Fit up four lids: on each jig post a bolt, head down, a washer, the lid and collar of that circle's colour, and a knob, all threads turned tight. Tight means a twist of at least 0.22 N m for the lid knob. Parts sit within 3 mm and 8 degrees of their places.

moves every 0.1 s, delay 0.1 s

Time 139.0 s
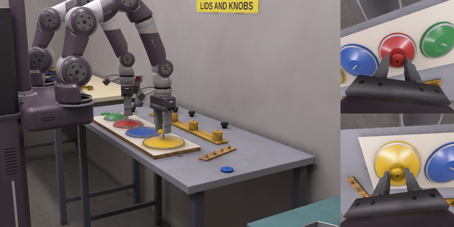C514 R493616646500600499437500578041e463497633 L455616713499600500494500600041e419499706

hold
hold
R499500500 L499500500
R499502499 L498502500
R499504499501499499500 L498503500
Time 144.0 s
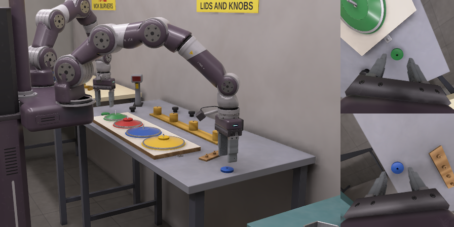C514 R545621586500600499467501595058e490523599 L422620773500600500404500529058e401504742

R499507500 L499508500
R499516500 L499517500
R500519501 L500520500
R499518501 L500518500
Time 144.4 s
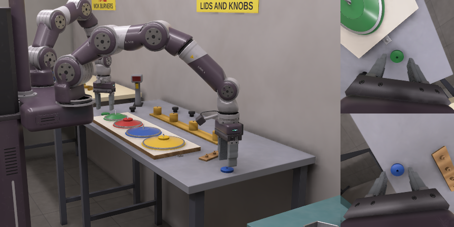C514 R545626586500600500467500595058e491525599 L422625773500600500404500529058e402507744

R499512500 L499512500
R499505499 L499505500
L499501500
L499500500
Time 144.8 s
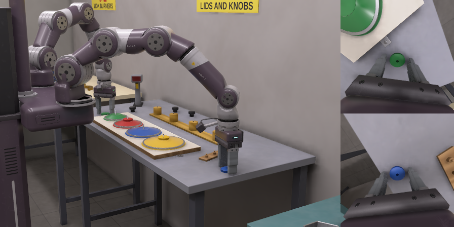C514 R546631586500600499467501595058e492529599 L422630773500600500404500529058e404511746

R499499501500500500478 L499500500500499500478
hold
R499499500
hold
R499498500500500500494 L499499500500500500494
R499497500 L499497500
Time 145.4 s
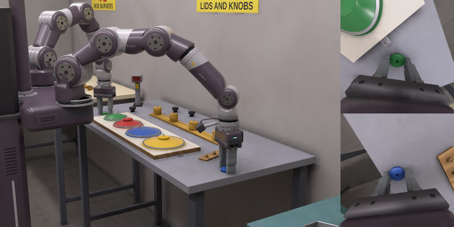C514 R546631586500600499467501595041e492529599 L422630773499600500404500529041e404511746

R499492500 L499493500
R497479502 L499480499
R494466507500499500500 L500468498500501499500
R485463518 L502465494500503500500
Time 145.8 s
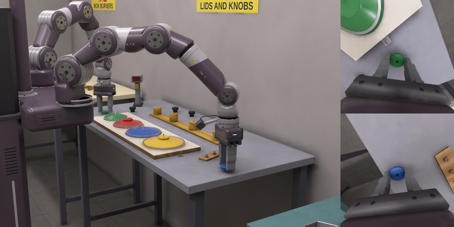C514 R545627586500600499467501595041e491526599 L422626773499600500404499528041e403508744

R477466529501499501500 L504469490499504500500
R472478538501498501500 L505481488499504500500
R469490543 L506492486499505500500
R467497545500498501500 L507497486500505500500
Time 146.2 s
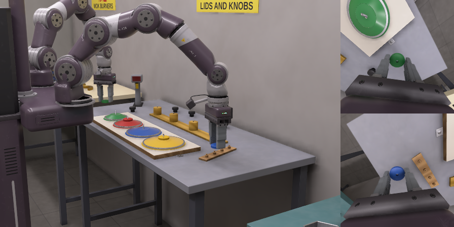C514 R537613598500600500465500594041e484511606 L424613769500600500406500533041e400499737

R466499545500497501500 L507499485500505500500
R465499545 L507499485500505500500
R466499544501498500500 L506499485500505500500
R466499545501498500500 L506499485499506500500
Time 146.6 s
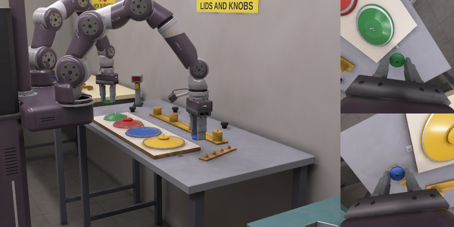C514 R522613617500600499462501593041e476503617 L427613763499600500409499541041e402498733

R467499545501498501500 L507500486499506499500
R466500545501498501500 L507500486500505499500
R466500545501498500500 L507499485500505500500
R466499545501498500500 L507499485500505500500
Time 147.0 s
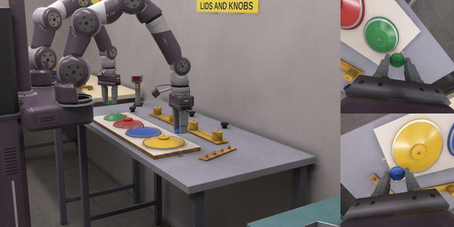C514 R507613637500600499460501591041e468498627 L431613756500600500412500548041e404497729

R466499545501498501500 L506499485500505500500
R466500545501498501500 L506499485500505500500
R467500545502498501500 L507499485499505499500
R466500545502498501500 L507499485499505499500
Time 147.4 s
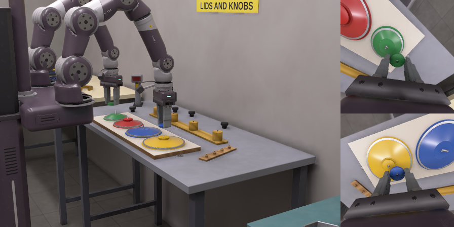C514 R493613656501600498457502590041e460496638 L434613750499600501417499555041e406496726

R466500544501498501500 L506500485500505500500
R469501541501498501500 L506502486500505500500
R473504536501498500500 L505503488500505500500
R481505525 L504504492
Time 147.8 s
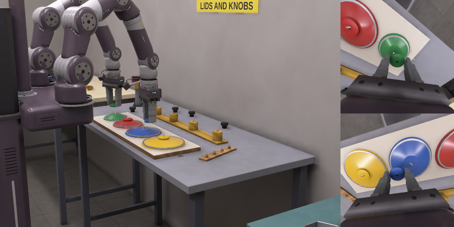C514 R479613675500600499454501589041e453496648 L437613744499600500421499561041e408496722

R490505513 L502504496
R496504505 L501502498
L500501499
R499500500 L499500499500501500500
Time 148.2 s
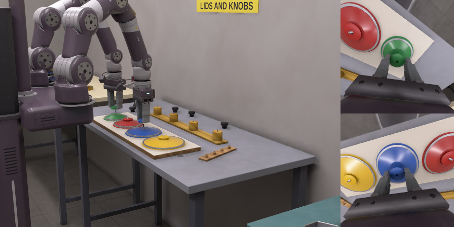C514 R473615682500600499454501589041e451498653 L438615741499600500423499563041e410497722

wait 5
R500499499
hold
hold
R499500499
R499502498500499500500 L500501499
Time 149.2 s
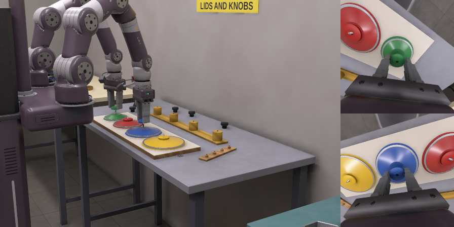C514 R473616682500600500453501588041e451498653 L438615741499600500423499564041e410497722

R499503498 L500503499
R500504499 L500504499
R500504499 L499504500
R500504499 L499504500
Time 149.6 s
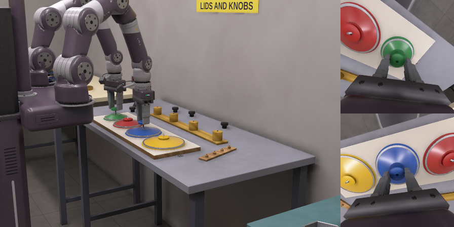C514 R473617681500600499453501588041e451499654 L438617741499600500423499564041e411498723

R499504500 L499503499
R499504500 L499503499
R500504499 L499504499
R500504499 L500504499
